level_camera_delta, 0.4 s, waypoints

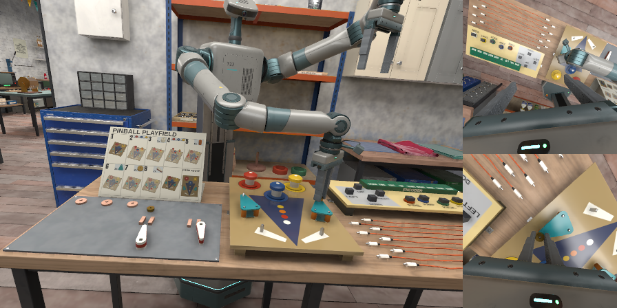R 341 363 731, 0 100 0, -76 0 -65, 24. L 483 -81 839, 0 100 0, -87 0 -49, 128. Base. Camera 452, 2 30 95, 100 -7 0

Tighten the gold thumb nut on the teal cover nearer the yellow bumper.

R499500501501590500476 L500500500 B500500500
